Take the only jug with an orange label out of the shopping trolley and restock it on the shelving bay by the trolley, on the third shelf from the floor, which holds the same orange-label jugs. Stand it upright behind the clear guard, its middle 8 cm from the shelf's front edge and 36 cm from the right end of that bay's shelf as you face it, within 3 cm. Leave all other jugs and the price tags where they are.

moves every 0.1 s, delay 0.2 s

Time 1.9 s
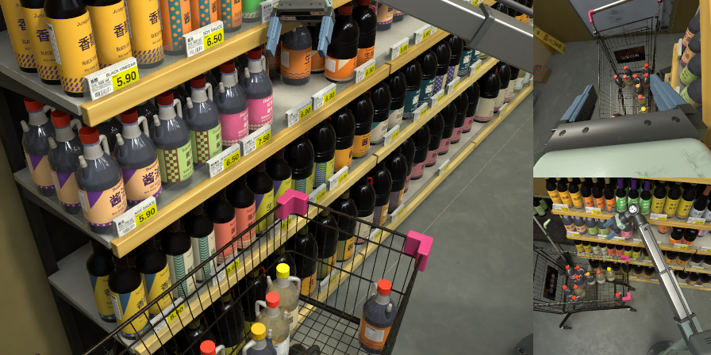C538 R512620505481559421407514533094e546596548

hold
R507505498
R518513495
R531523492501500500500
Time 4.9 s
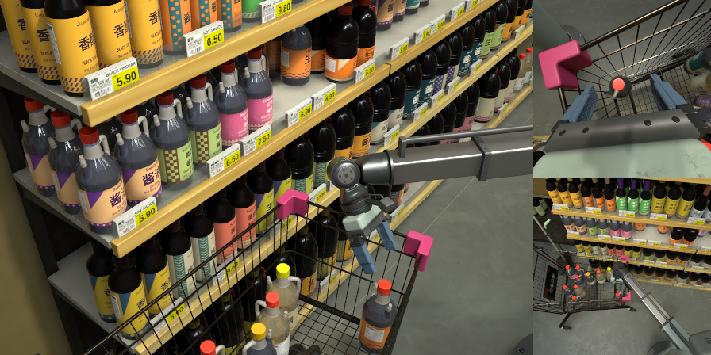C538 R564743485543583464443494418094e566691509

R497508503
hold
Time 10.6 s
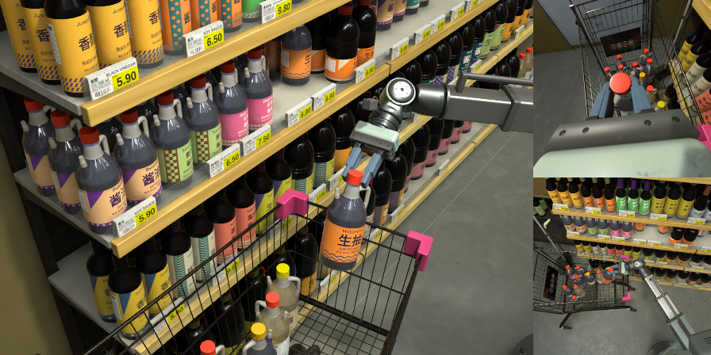C538 R544684489450547427417501556032e596661531

R495461523487518514500
R496462524489518514500
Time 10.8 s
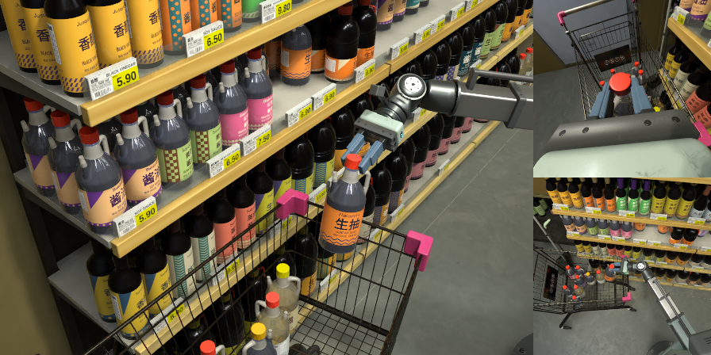C538 R543676493438535430426501567032e602659533

R496463527490519514500
R497463529491519514500
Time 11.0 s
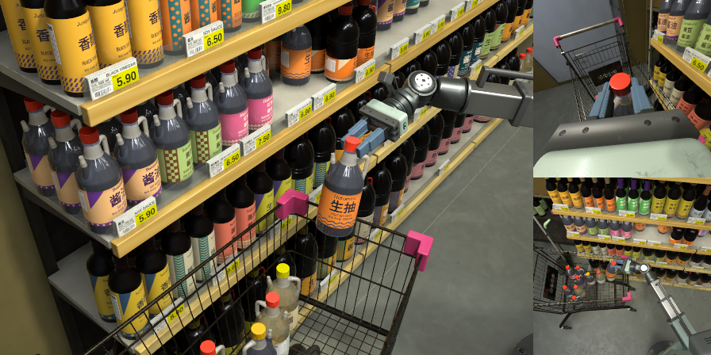C538 R542670497429526435432501574032e607659534

R497465532493520514500
R498467534494521513500
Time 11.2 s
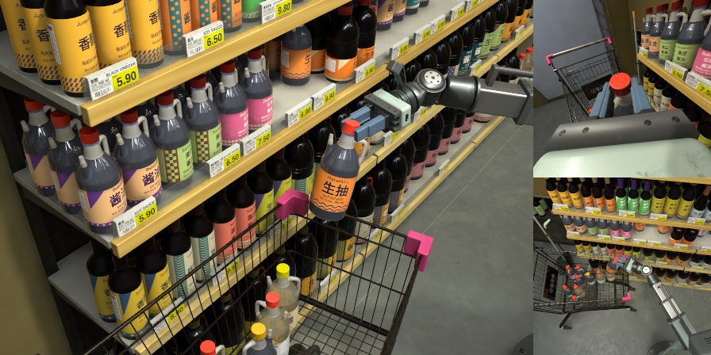C538 R541661504417513446446500584032e612658534

R498470534496521512500
R498472535497522512500
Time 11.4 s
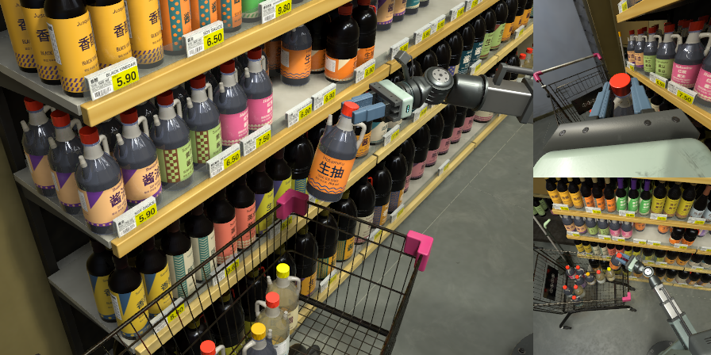C538 R540654511409503458458500591032e616657534

R498475535498523511500
R499477535498523509500
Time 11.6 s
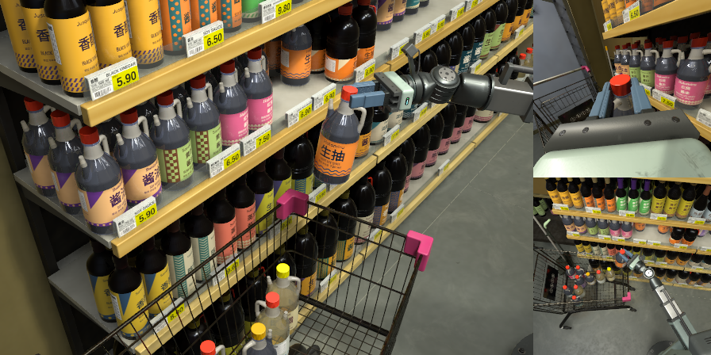C538 R540649518404495473473499596032e619656533

R499479534499523507500
R500480532500524506500
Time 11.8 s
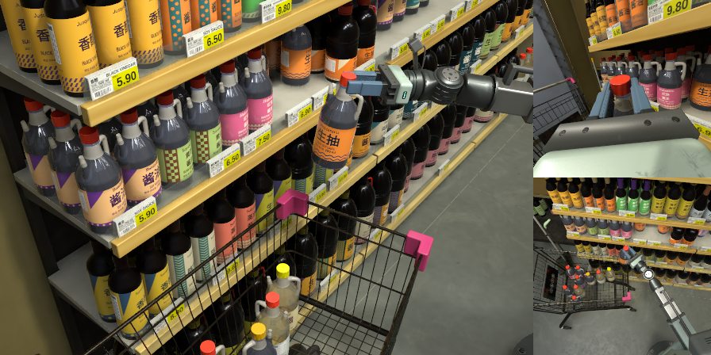C538 R539644525401487489489499599032e621656532

R502481530500525504500
R504483528500524503500
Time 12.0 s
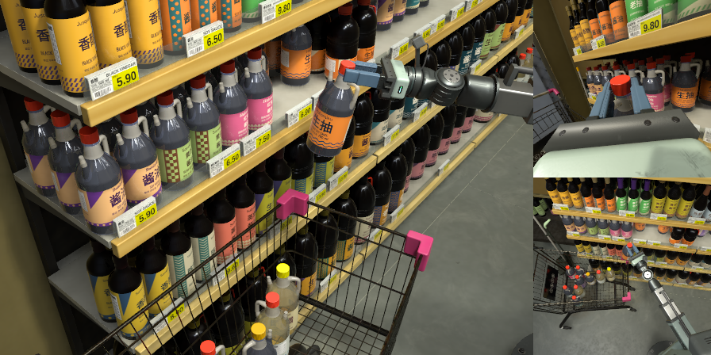C538 R539641533402482505505499600032e621656530

R505485530501525504500
R506488531501524503500
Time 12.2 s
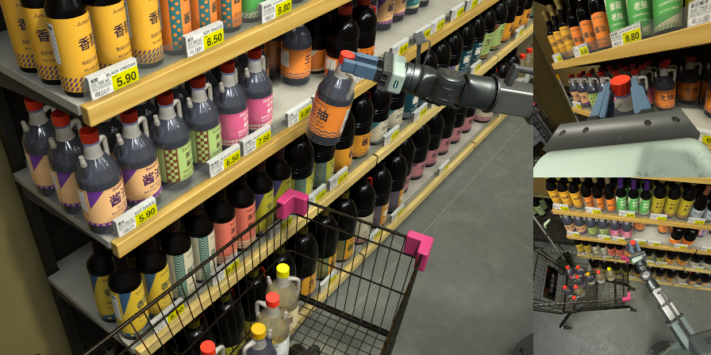C538 R540638539404481523523500597032e620654527

R508490539501523502500
R510491546501521501500
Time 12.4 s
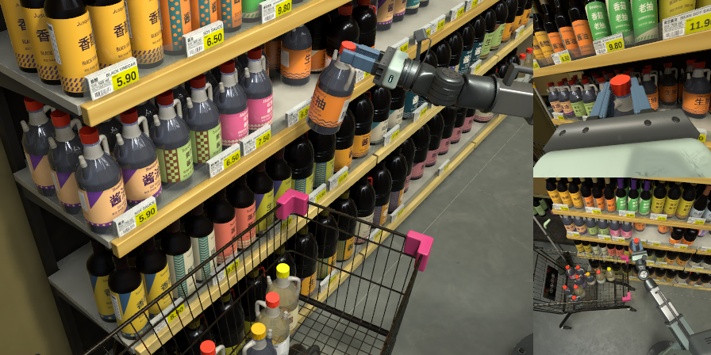C538 R541636545410480539540500592032e618652524

R509493543501515501500
R507494536501508502500
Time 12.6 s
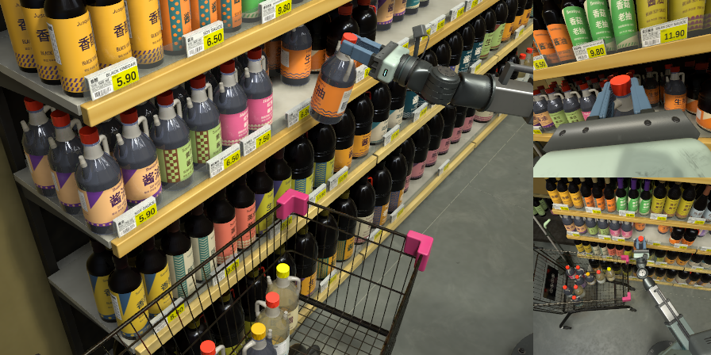C538 R543634554418479553554500584032e615651523

R504495525501504502500
R503496517
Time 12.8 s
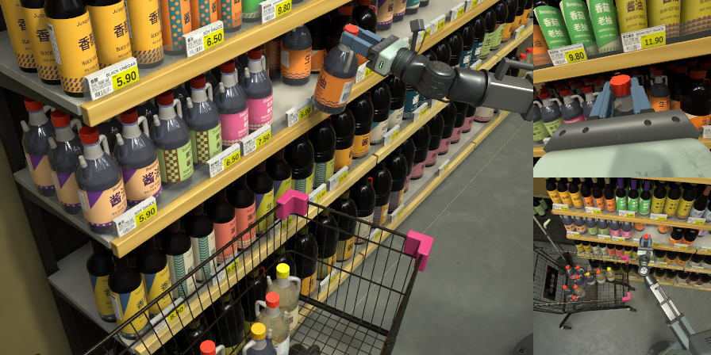C538 R544633562423480561562499578032e613650527

R502497508
R501498505501500502500
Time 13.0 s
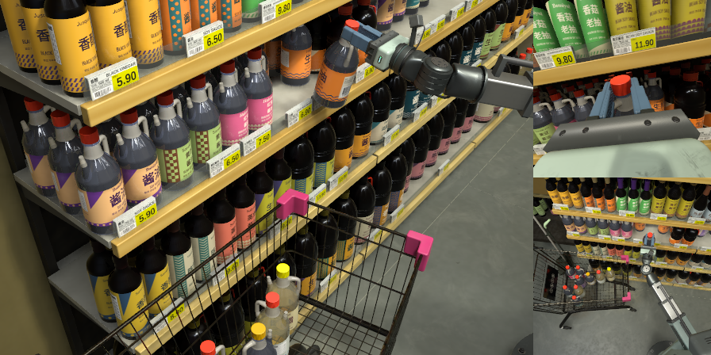C538 R545633567425479563564500577032e613650531

R500498503
hold
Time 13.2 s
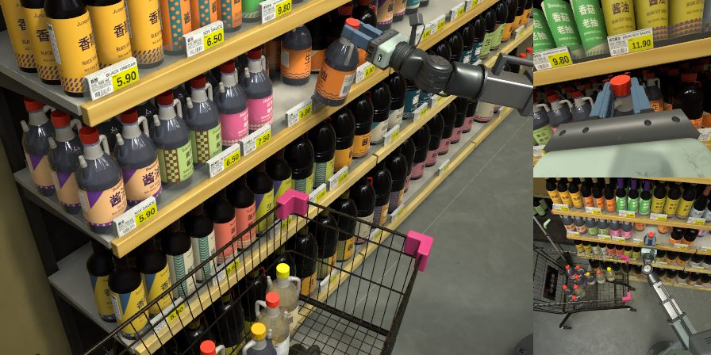C538 R546633569425479562564500577032e613650532

hold
R501497500502500502500
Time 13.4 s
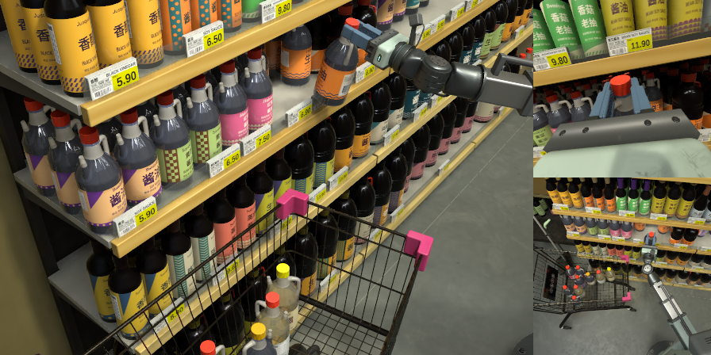C538 R545633569425479563564500577032e613650533

hold
R500498500
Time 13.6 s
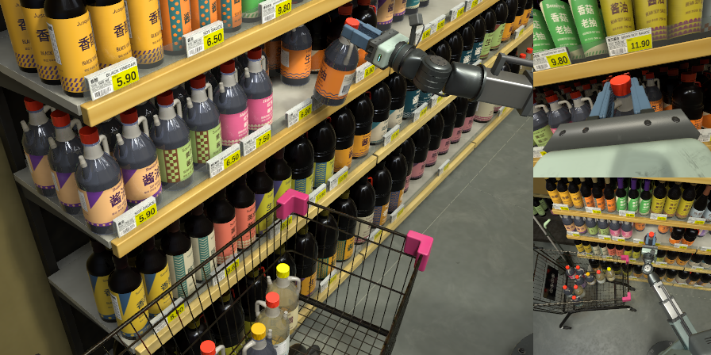C538 R546633569425478563564500577032e613650533

hold
hold
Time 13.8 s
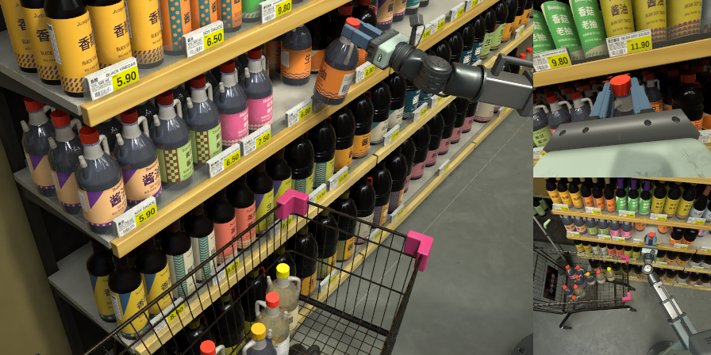C538 R546633569425478562564500577032e613650533

hold
hold
R500497500
hold
R501497500
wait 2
